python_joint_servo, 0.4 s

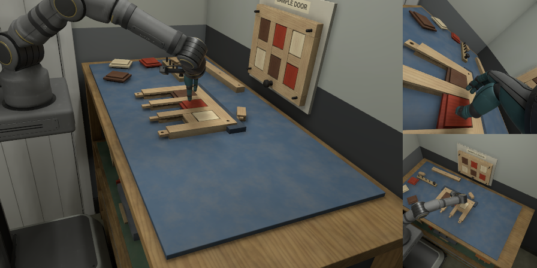R joints 48 47 21 73 35 70 -108, 525 -158 67, 8 16 -98, 49 86 18, 40, tips 13 12 105, 17 64 106, 4 66 106. Torso joints 525. Base. Camera 143 -1070 482, 37 79 -49, 92 -39 6
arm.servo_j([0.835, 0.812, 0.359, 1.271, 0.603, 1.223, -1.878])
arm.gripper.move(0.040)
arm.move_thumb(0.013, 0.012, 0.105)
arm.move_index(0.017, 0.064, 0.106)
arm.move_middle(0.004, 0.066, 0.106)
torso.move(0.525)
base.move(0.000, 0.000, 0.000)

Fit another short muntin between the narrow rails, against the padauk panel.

arm.servo_j([0.726, 0.737, 0.234, 1.351, 0.713, 0.721, -1.426])
arm.gripper.move(0.032)
arm.move_thumb(0.013, 0.017, 0.104)
arm.move_index(0.017, 0.060, 0.105)
arm.move_middle(0.004, 0.062, 0.106)
